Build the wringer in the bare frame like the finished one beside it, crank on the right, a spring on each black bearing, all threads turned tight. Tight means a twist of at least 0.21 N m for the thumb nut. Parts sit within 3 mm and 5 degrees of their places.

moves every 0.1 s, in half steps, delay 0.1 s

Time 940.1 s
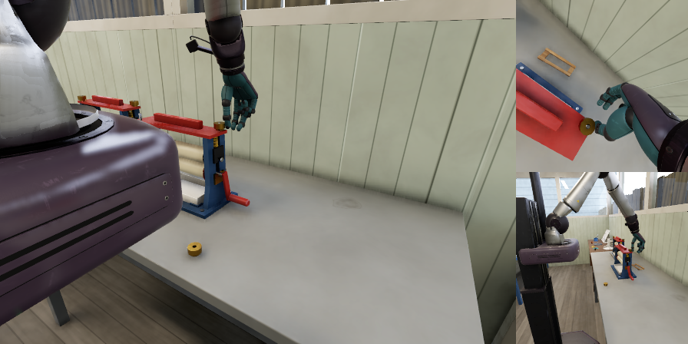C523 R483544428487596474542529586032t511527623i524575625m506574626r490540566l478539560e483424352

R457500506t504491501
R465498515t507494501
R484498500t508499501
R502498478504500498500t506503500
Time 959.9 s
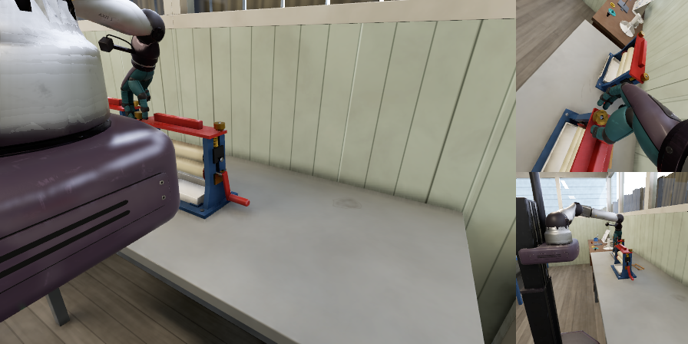C523 R415543447516598487422520559042t515517624i524574625m506575625r490541561l478540556e394468362

R455500495r500500502l500500502
R454498506t500503500r500500502l501500501
R461498523t500506500r500500502l501500501
R473498537t499508500r500500502
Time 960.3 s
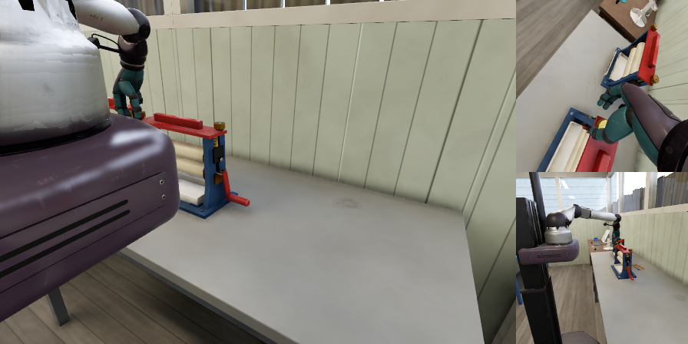C523 R409544446523596482424530557046t516514625i524574625m506575625r490541564l478540558e392470361

R496498543t497508500l500499501e528520533
R517498542t496506499e532522536
R536498529t494503499
R547498515t494500500
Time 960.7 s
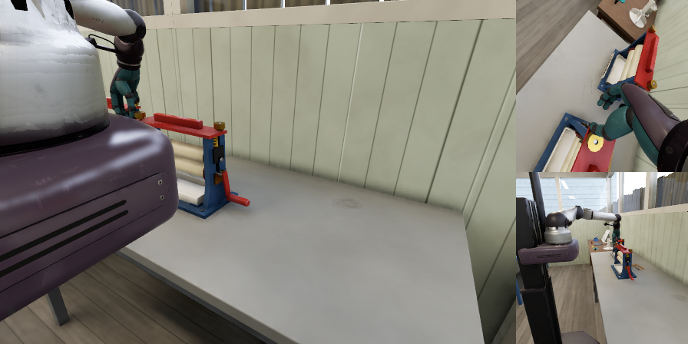C523 R406544452524595482424530557037t518523624i524574625m506575625r490541566l478539559e395473364

R549498493t495496500
R541498474t498494501
R526498459t500492501
R508498452t502491501
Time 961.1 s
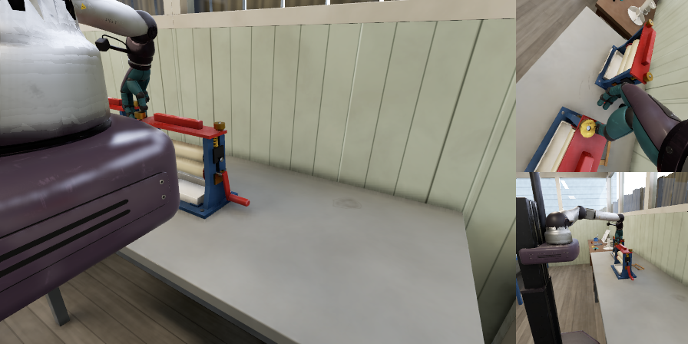C523 R413544453523596482424530557033t511526623i524574625m506575625r490541566l478539560e397473367

R487498453t505492501
R469498462t507495501e470498470
R457498480t508499500e476506478
R453496501t507503500
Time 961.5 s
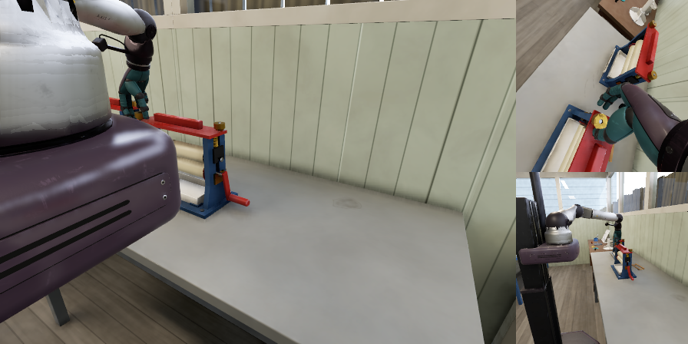C523 R413544447523596482424529557046t511513625i524574625m506575625r490541566l478539560e393470362

R462496521t505506500
R475498534t502509500
R496498540t499510499
R516498541t496509499
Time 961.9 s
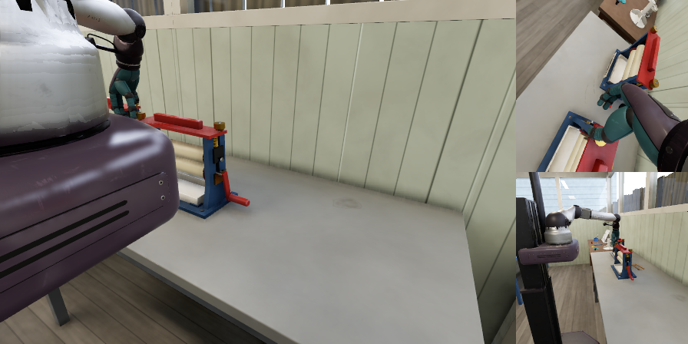C523 R406544448523595482424530557046t520514625i524574625m506575625r490541566l478539560e392472362

R534498531t494505499
R546498517t493502500e524508522
R548498495t493498500
R543498476t494494501
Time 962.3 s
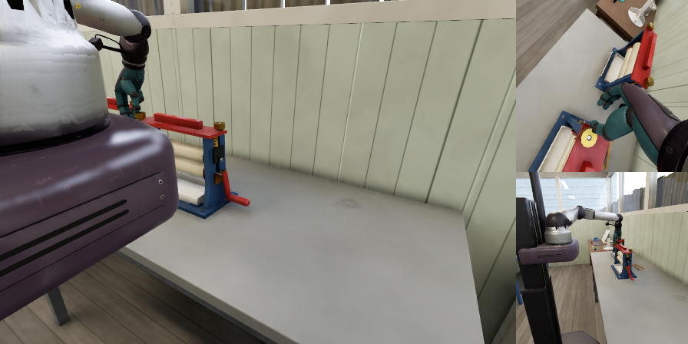C523 R409544454524595482424530557032t518527623i524574625m506575625r490541566l478539560e397473366

R528498459t497491501
R509498451t500489502
R487498453t503490501
R469498462t507493501e470494468
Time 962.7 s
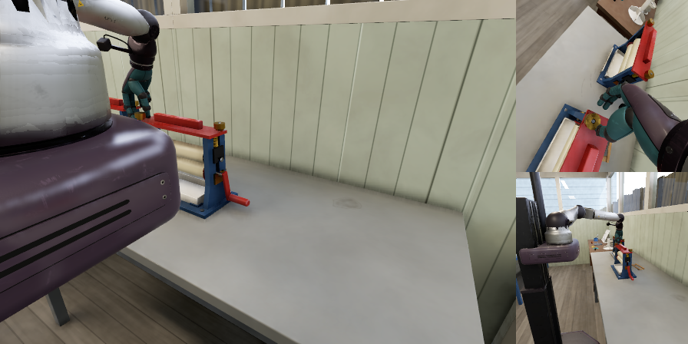C523 R415544450523596482424530557038t508522624i524574625m506575625r490541566l478539560e396471365

R457498480t508498501e476506478
R454498499t508502500
R461498520t506506500
R475498534t503509500
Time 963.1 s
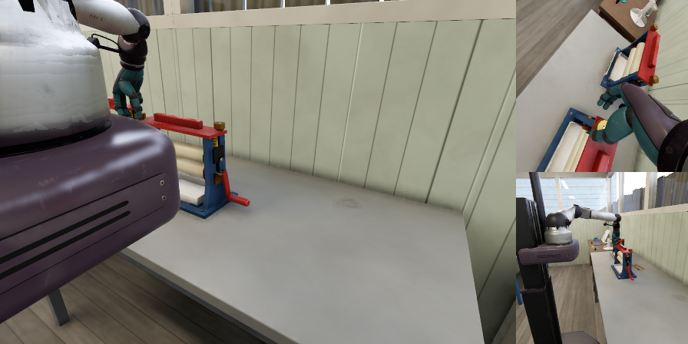C523 R409544446523596482424530557049t515510625i524574625m506575625r490541566l478539560e392471361

R496498540t500510500
R516498541t497509499
R534498531t494506499
R546498517t493503499
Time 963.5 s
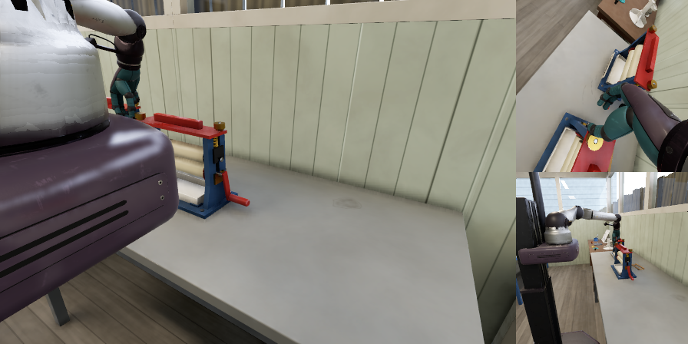C523 R406544452524595482424530557039t523521625i524574625m506575625r490541566l478539560e395473364

R548498495t492499500e511502512
R543498476t493494501
R528498459t495490501
R510498449t499488502
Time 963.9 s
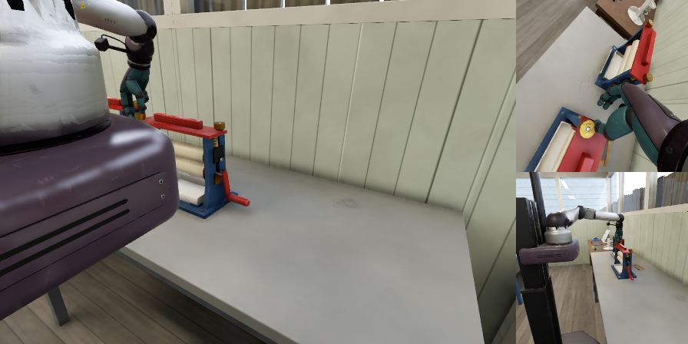C523 R413544454524595482424530557030t512529623i524574625m506575625r490541566l478539560e397473367

R488498454t502489501
R469498462t507493501
R458498482t508498501
R454498499t508502501e488510490
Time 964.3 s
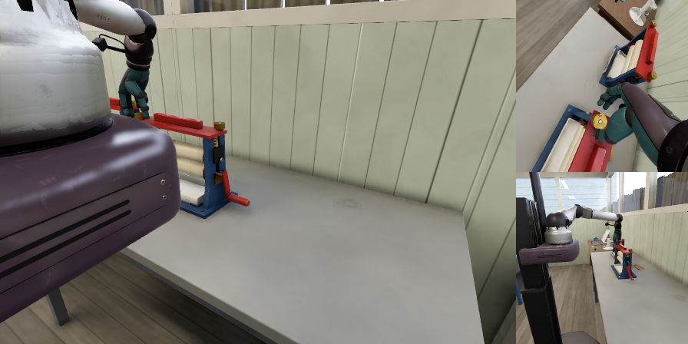C523 R413544447523596482424529557046t509513624i524574625m506575625r490541566l478539560e393470362

R461498520t506506500e502516507
R472498531t504509500e512520517
R485498529t500511499
Rt497510499
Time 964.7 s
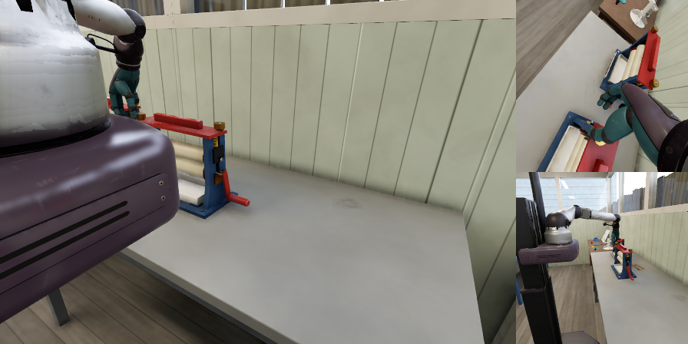C523 R406544448523595482424530557047t520513625i524574625m506575625r490541566l478539560e392472362

Rt496506499
Rt494505500
Rt497500500
Rt498497500
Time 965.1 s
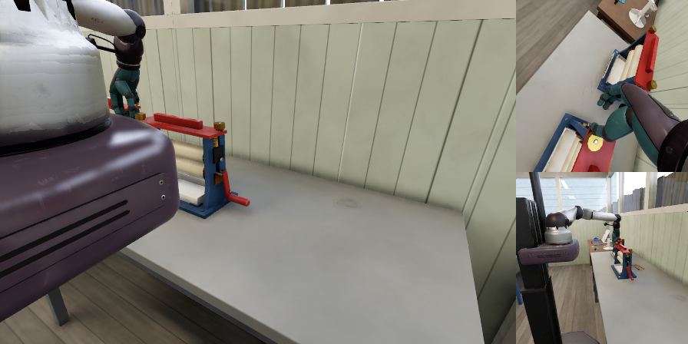C523 R406544451523596482424530557037t517522624i524574625m506575625r490541566l478539560e394473363

R506496505
R516496515
R529498521t500497500
R540498517t499497501
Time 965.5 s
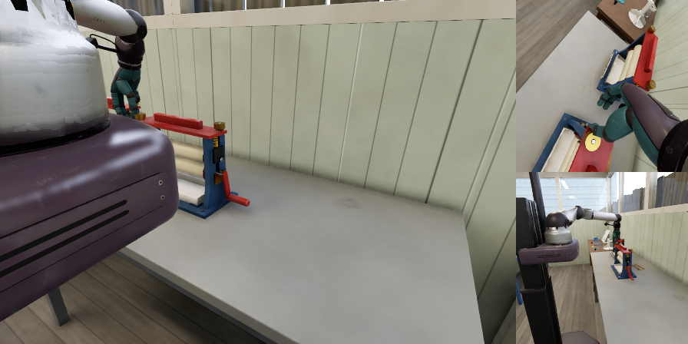C523 R406544452523596482423529557038t516521624i524574625m506575625r490541566l478539560e394473364

R547500502t497495501
R548500482t497493501
R536500465t497490501e487494487
R518498453t501489501e476490475
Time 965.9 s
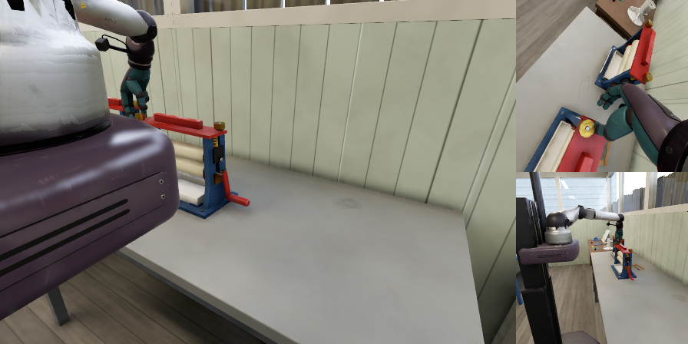C523 R413544454523596482424530557035t512524624i524574625m506575625r490541566l478539560e398472367

R496498451t503491501e468494469
R476498457t505494501
R461498471t505499500
R456498490t503502500
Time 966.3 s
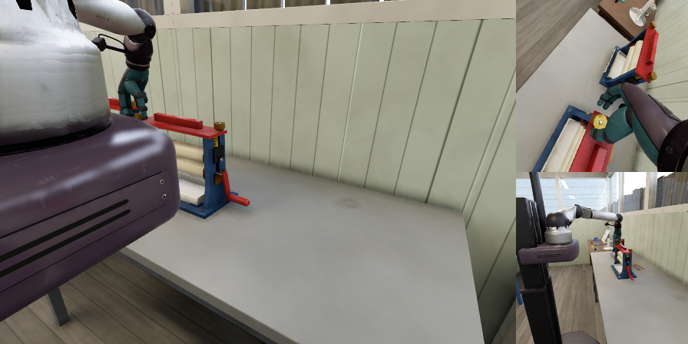C523 R413544447523596482423529557047t513513625i524574625m506575625r490541566l478539560e393471363

R460498511t502504500
R470498527t500506500
R487498538t499507500
R507498542t497507499e531520535
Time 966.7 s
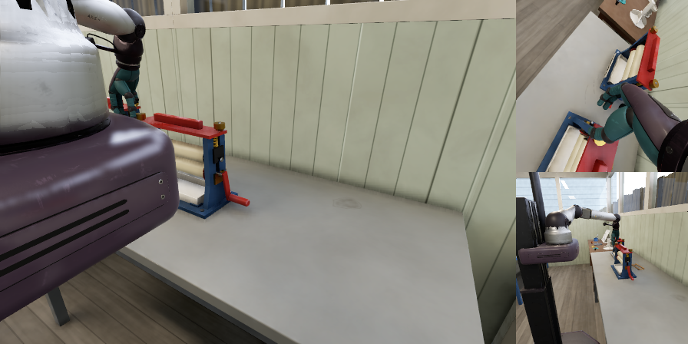C523 R406544449523596482424529557046t519514625i524574625m506575625r490541566l478539560e392471361

R527500537t494506499
R542500524t492504499
R553500504t492500500
R558498485t493497500
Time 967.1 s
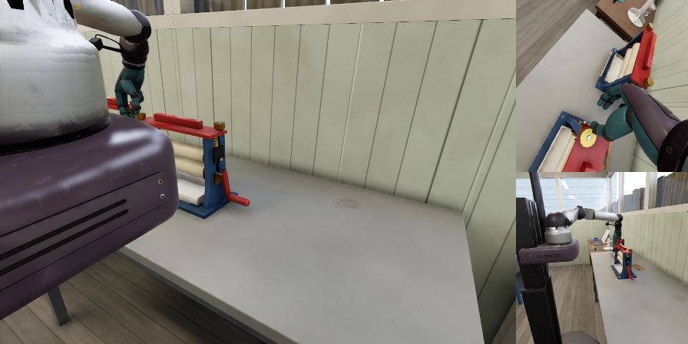C523 R409544454523596482424529557034t517525623i524574625m506575625r490541566l478539560e396473366

R548498467t496493501
R526498449t499491501e476488475
R506496448505500507500t502496501e470484468
R501492460515500517500t503499500e477476471
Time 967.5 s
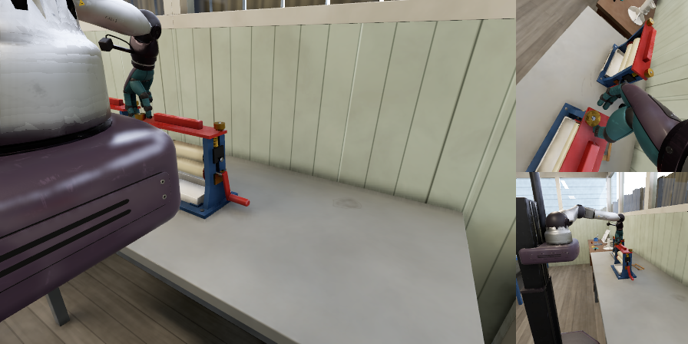C523 R416544450523596482423529558040t511519624i524574625m506575625r490541566l478539560e396471366

R507490475521500528500t503500500
R513488484526500534500
R512490489523500532500t501500500
R509490492518500525500
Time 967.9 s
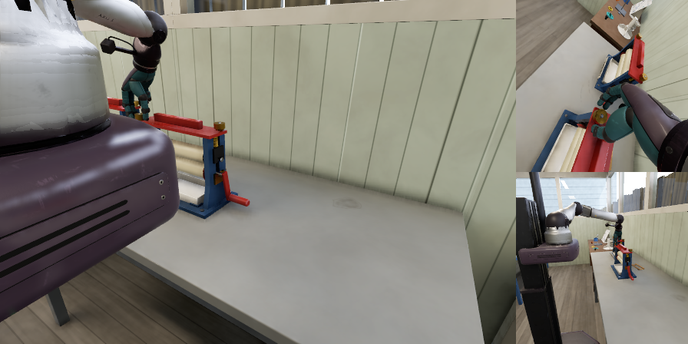C523 R416543446509599493421511560041t514519624i524574625m506575625r490541566l478539560e394466362

R505494494510480516500
R503496497504442508500e540512540
R501498498502408504500
R501500496500388503500e570540567
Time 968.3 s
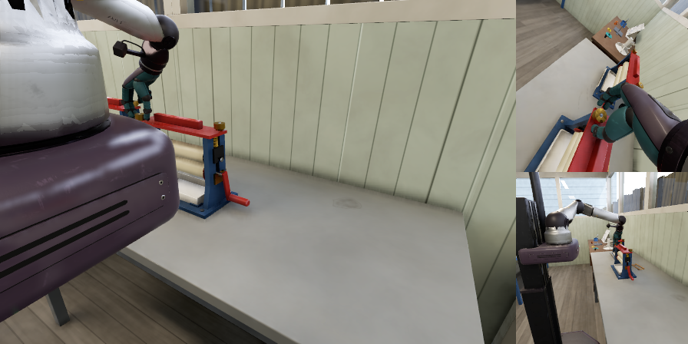C523 R416542446500600500411501546041t515519624i524574625m506575625r490541566l478539560e398463364

R502498494499380502500
R502498494500376500500e573556562
R504496495500396500500
R504498495499434502500
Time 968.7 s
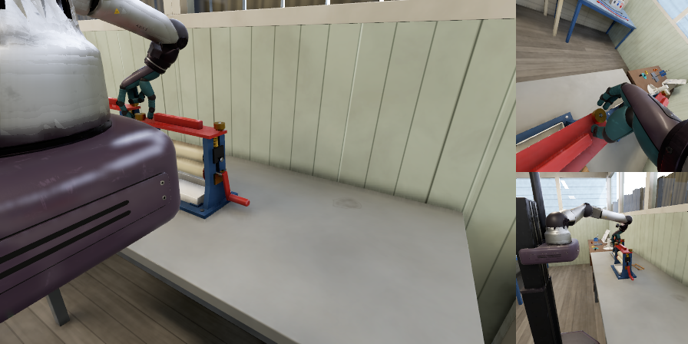C523 R416542446500600500402500482041t515519624i524574625m506575625r490541566l478539560e409469374

R502498494499470502500t500512500i500489500m500488500
R501498496499492502500
R501498496500500500500t501503499i500499500m500499499
Rt501511497i499499499m500498498r500500498l501500498
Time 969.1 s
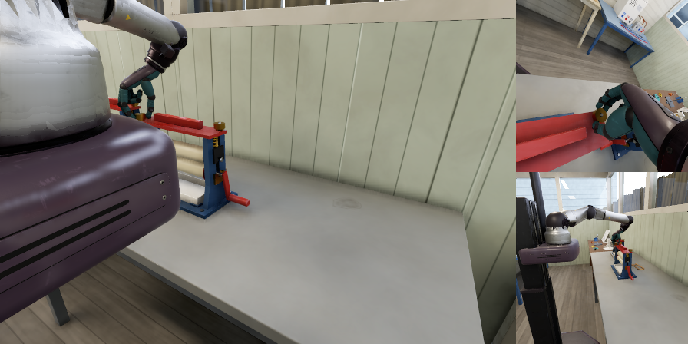C523 R416542446500600500407500463025t514526625i524565625m506565626r490541566l478539560e414473378

R500498497500502500500t502521493i498494497m500493496r500500497
Rt503528491i498488497m500488496r500500497l501500497
Rt503526491r500500497
Rt503527490i499489497m499488495r500500497l501500497
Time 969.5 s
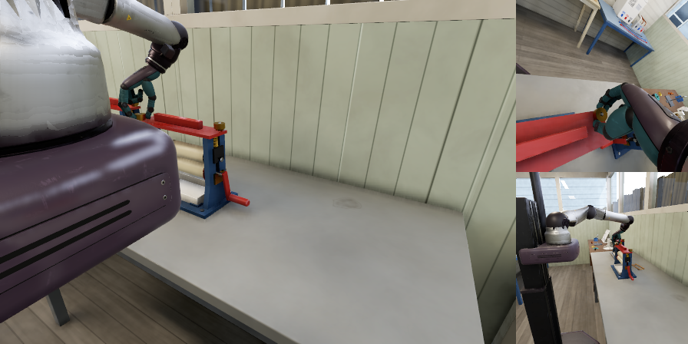C523 R417542446500600499407500463021t515529624i523565624m506565624r490541563l479539557e414473378

R498498496500508500500i499489497r500500497
R497498497500542500500t502527490r500500497l500501498
R497498497500580500500m500488496r500501497l500500498e452466464
R497498497503610500500
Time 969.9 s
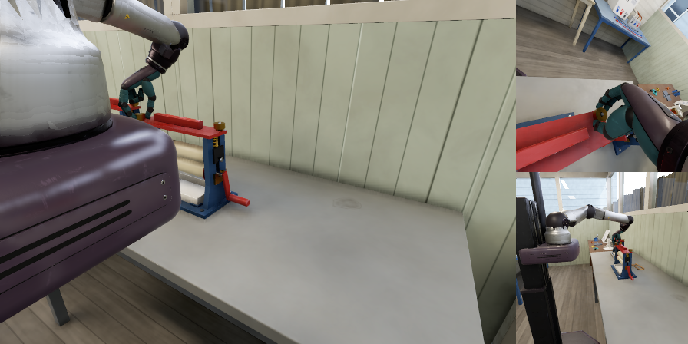C523 R416542446500600499404500474021t515529624i523564624m506565624r490540559l479540554e413472377

R497498497503626500500t502526491i499491497m500489496r500501498l500501498e420454433
R498498499500632500500t502524491m499490496
R498498499500634500500t502523492i499493498r499501498e415470418
R500498500500636500500t504522492m499491496l500501499
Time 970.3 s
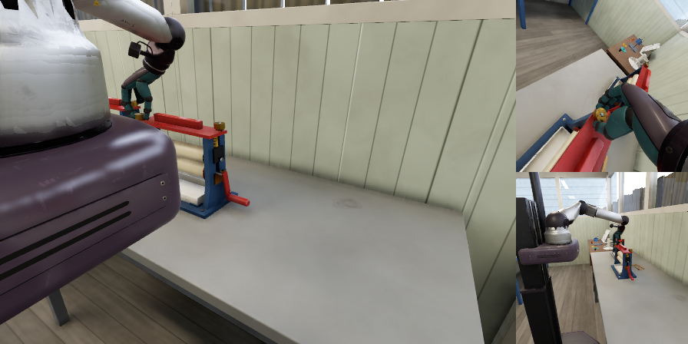C523 R416542446500600499408500539021t513528624i524563624m506565624r490542557l479541552e402465368

R502498501501636498500t505522493i499495499m500491497r500501499e412488403
R503496500503634500500t507522493e416504404
R503496500503632500500t510521494i498497499r500501500
R504496498503622500500t512520494i498494498m499492497e440504418
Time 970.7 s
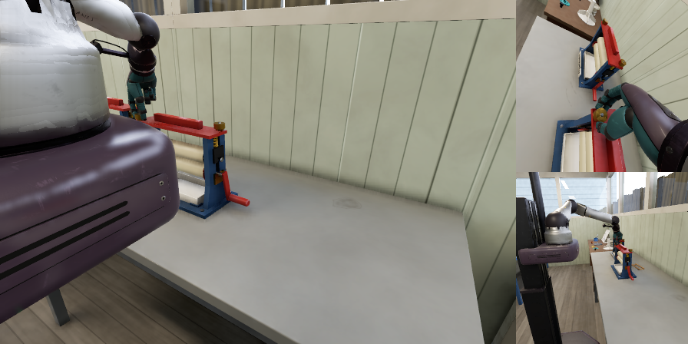C523 R416543446500600498457502590019t508530623i524564625m507564624r490542556l478541551e389462354

R498496496504612498500t512517495
R497496497504602498500t514516495
R494496498504598498500t516514496i497490497m500496498e449582448
R491494498503596500500m500499500
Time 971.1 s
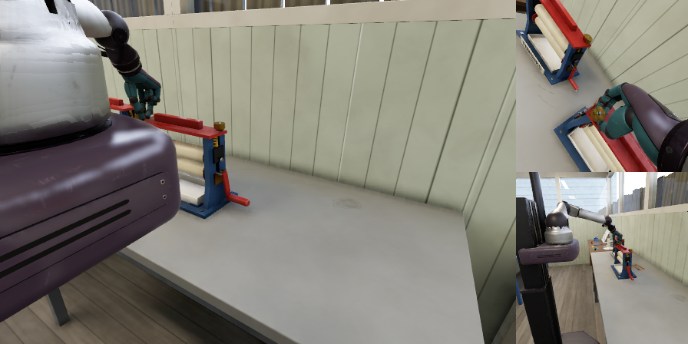C523 R418543446500600498517502599014t508534622i524565625m506559622r490543556l478541551e380464343

R490494500503588500500t516512497m500501501
R490494500501568498500t509513497i499492498m500497500e480588486
R487494500501544498500t509511498e489560494
Rt510508499i500493499m500498500e496534499
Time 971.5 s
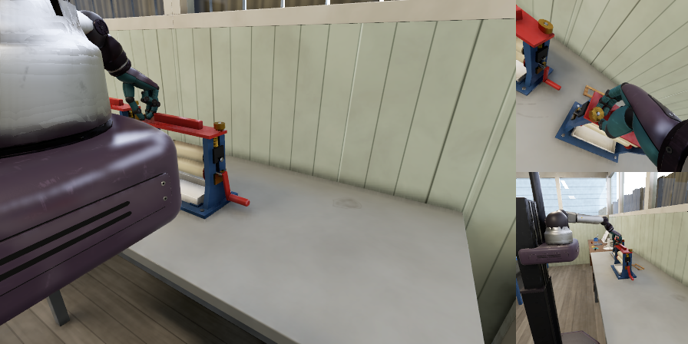C523 R418543445500600499557501582008t505537621i523564624m506558623r490543556l478541551e375478339

R487494503503510500500t511505500i500494500m500501501
Rt511501501i499495500m500502502
Rt511499501i499497499m501503501
Rt511498502r500500501l500500501
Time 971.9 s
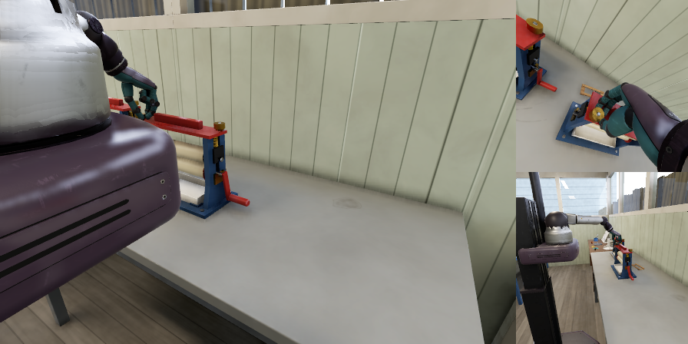C523 R418542445501600500563500578009t504537622i524564626m506558624r490543556l478541551e374483339

R489496501502502501500t511498502i500498500m500503501r500499503l501499502
R489496501500520503500t511498502i500498500r500498504l501499503
R489496501500544503500t512498502i500498500r500499504l501499504
R493498502500548500500t509500500i500498499m500501500r500499503
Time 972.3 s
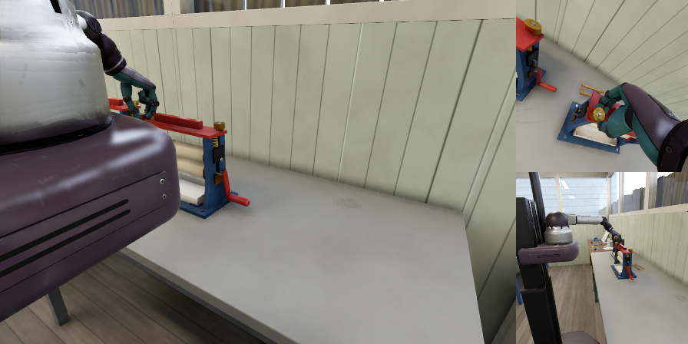C523 R417542445500600499567500574018t507531624i524566626m506562625r490541559l479540554e374483339

R496498502501538498500t507502500r500499503l500499503
R497498500503522500500
Rt505505500r500500502l500500502
Rt501508498m500497499l501500500
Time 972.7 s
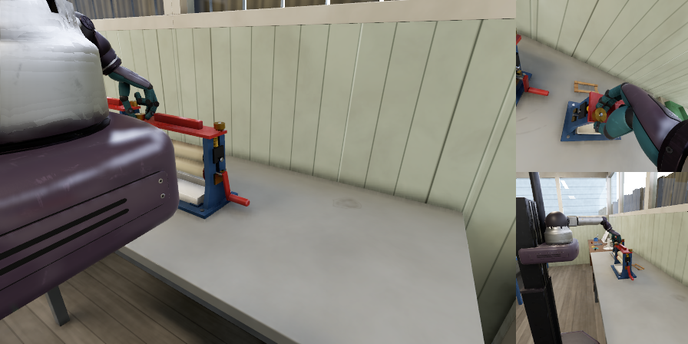C523 R416542446500600500580500560023t512527625i524566626m506564625r490540563l479539557e375488341

Rr500500499l500500499
Rr500500498l500501498
Rt501509498r500500497
R500496500t501506499i500498500m500498500r500500499l500500499
Rt500501500i500499500m500499500r500500501l500499501
R500494500t500498500i500502500m500502500r500500502
Rt500496500i500504500m500504500
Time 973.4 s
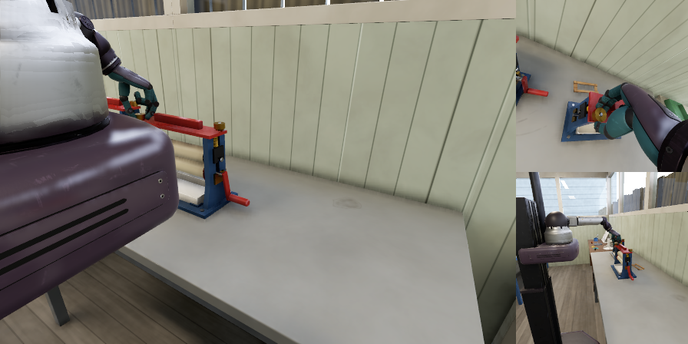C523 R416542446500600500581500559023t511527625i524566626m506564626r490540562l478540556e375488341

Rt501493500i500508500m500509500r500500501
Rt502494500m500509500r500500502l501500502
R503498497t503496500i500503500m500505500
Rt503499500r500500502
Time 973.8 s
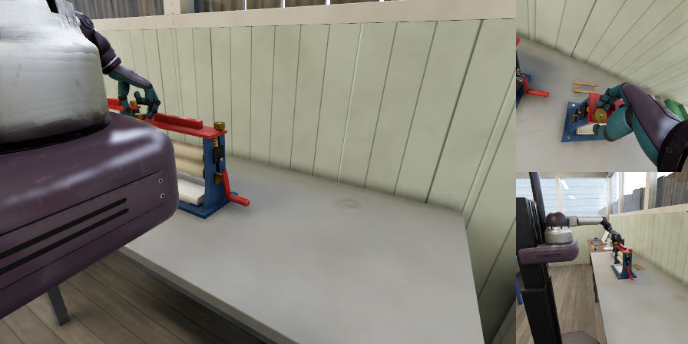C523 R416542446500600500581500559037t512521625i524573626m506572626r490540564l478539557e375488341

R503496497l500500501
R503478497
R504454498t500505500i500494500m500496500r500500501l500500501e502482501
R525430505502498501500t500506500i500493500m500494500e507468511
